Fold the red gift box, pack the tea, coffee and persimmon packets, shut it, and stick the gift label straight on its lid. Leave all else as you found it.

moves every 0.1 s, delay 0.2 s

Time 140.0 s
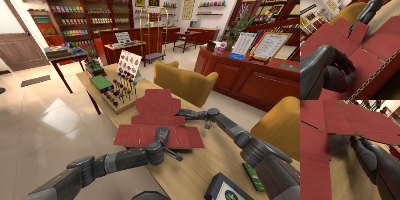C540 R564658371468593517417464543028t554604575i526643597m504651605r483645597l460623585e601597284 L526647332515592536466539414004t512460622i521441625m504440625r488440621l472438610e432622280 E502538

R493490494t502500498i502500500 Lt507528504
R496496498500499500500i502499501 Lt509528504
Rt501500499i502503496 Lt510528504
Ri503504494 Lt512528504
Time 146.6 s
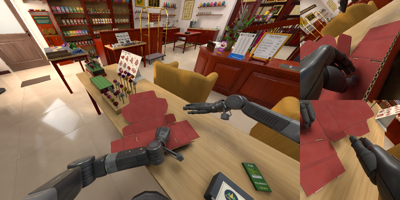C539 R577625351495600505423493564028t556604574i526643596m505651605r483645597l460623585e629570265 L527646332515592536466539414009t515464623i521441625m504440625r488440621l472438610e433622281 E502538

Rt500424544i495467524m499465518r503479517l506491510
Rt456410540i496474517m499461516r504475517l508488512
Rt445429522m500475508r503475513l509487512
Ri499491504m500488502r502483507
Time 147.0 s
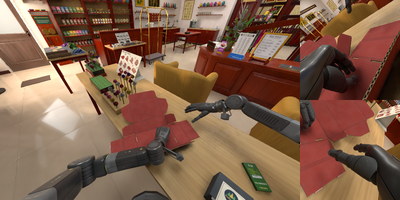C539 R577625351495600505423493564061t572546612i523619618m504626622r485630611l464618591e629570265 L527646332515592536466539414009t515464623i521441625m504440625r488440621l472438610e433622281 E502538

Rt482481497r501489504l503496503 Lt498524503
Rt489492497l501497502
R492498503502503501500t493506500i500494502m500493500r500493501l502493505 L497514501
R479494505507508505500i500490501m500489500r500489500l502490506 L497513501
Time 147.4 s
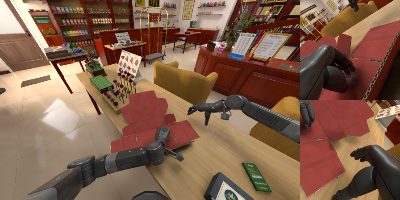C539 R577625351495600505423493564096t521490624i521606624m504607626r487608621l470608600e629570265 L527646332515592536466539414009t515464623i521441625m504440625r488440621l472438610e433622281 E502538

R467491507511512507500t499508502i500498501m500499500r500494500l501494503 L496512501t498523504
R463489508512514509500t500517502i500494502m500497500r500495500l500496502 L496510500
R462488508513514509500t500501500i500497500m500497500l500501500 L496509500
R462489508513513509500t500507501m500496500l500501500 L497509500
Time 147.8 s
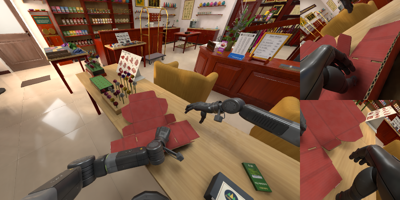C540 R569623353490598516432482571088t515497625i521601626m504601626r487599622l472598606e629570263 L527646332515592536466539414009t516464624i521441625m504440625r488440621l472438610e433622281 E502538

R461490507512513509500t500516500i500493501m500495500 L497508500
R461490507512513509500t501529498i500489500m500493500l500499501e488535505 L497507500
R461489507513514509500t501523498i500493500m500494500 L497506499t497521502
R462489508513514509500t499479498i500515496m500502499 L497505499t496520502
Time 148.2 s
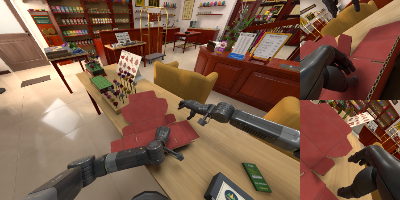C540 R554619356482592534449462577063t515513626i521587629m504595626r487597622l473597606e628574264 L527646332515592535466538414010t516466625i521441625m504440625r488440621l472438610e433622281 E502538

R464492508513514508500m500505500 L497504498
R467501507512513507500
R474513505509510506500 L497505498t495518501
R486525503505505503500 Lt495516501
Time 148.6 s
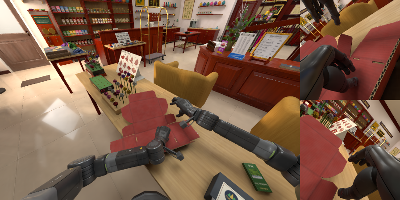C540 R539615360480583552468444577076t515503625i520593628m504595625r487597622l472597606e619592266 L526645332514592535466538414013t516468625i521441625m504440625r488440621l472438610e433622281 E502538

R495526501e491518493
R499517500t501508501m500498500e497508496 Lt495514501
Rt501500500i501508498m500500499l500501499e499502499 Lt496513501
R499500500t500499500i501504498l501500500
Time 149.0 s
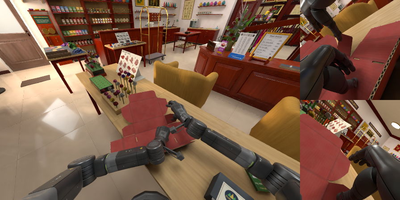C540 R535623361481579559476438575082t515498624i520595627m504596626r487597622l472597606e611605265 L527645332514592535466538414014t515469625i521441625m504440625r488440621l472438610e433622281 E502538

Rt500496500m500501500l500500501 Lt496512502
Ri500498499 Lt496511502
Ri500497499 Lt496510502
R500499499i500498500
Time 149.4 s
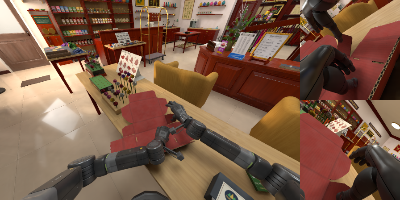C540 R534624361481579559475438575084t515498624i521599626m504596625r487597622l472597606e611606265 L527645332514592535466538414013t515469625i521441625m504440625r488440621l472438610e433622281 E502538

Ri500499500 Lt497510501
Lt497509501
hold
Lt497509502
Lt497508502
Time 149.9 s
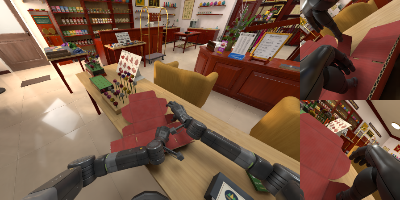C540 R535624361481579559475438575083t515498625i521596625m504596625r487597622l472595607e611606265 L527646332514593535466538414012t515467625i521441625m504440625r488440621l472438610e433622281 E502538

R500500500
R503506505 Lt497508501
R508514510 Lt497508501
R512517514
R514515514 Lt497507501
R514513513
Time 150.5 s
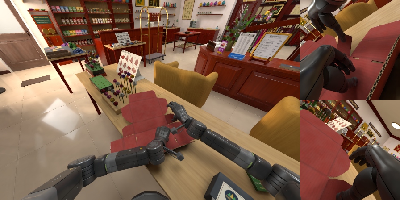C540 R537627363481579559475438575083t515498625i521596625m504596625r487597622l472595607e611606264 L527646332514593535466538414012t515467625i521441625m504440625r488440621l472438610e433622281 E502538

R513514513500501500500
R510515513
R507516513 Lt497506501
R504515511
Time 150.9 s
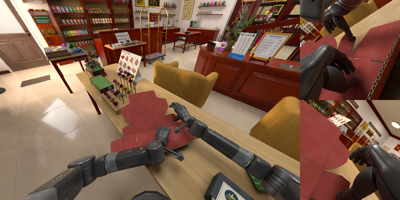C540 R543633369481579559476438575083t515498625i521596625m504596625r487597622l472595607e611607264 L527646332514593535466538414012t515467625i521441625m504440625r488440621l472438610e433622281 E502538

R501513508
R499508505 Lt498506501
hold
hold
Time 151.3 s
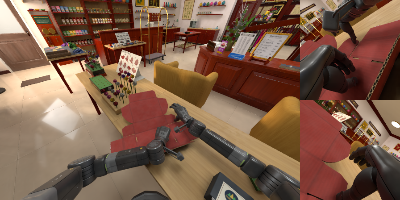C540 R544639372481579559476438575083t515498625i521596625m504596625r487597622l472595607e608609264 L527646332514593535466538414011t515467625i521441625m504440625r488440621l472438610e433622281 E502538

R500499500t499500500
R506499504499500499500 Lt498505501
R512499508497500499500
R517499512495500498500
R517500511495500498500
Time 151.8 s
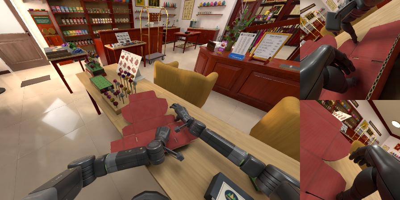C540 R546639374481579558476439575084t515497625i521596625m504596625r487597622l472595607e608609265 L527646332514593535466538414011t515466624i521441625m504440625r488440621l472438610e433622281 E502538

R514503509496500499500
R509508504
R510507493499502500500e506500492
R516503481500504499500 Lt498504501
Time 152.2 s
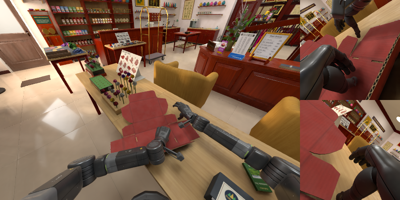C540 R552640377483583553475444579084t515497625i521596625m504596625r487597622l472595607e611602269 L526646331514593535466538414011t515466624i521441625m504440625r488440621l472438610e433622281 E502538

R519499477500505499500
R518499479500505500500t500499500
R516501482500505500500
R515501482500506500500t500496499
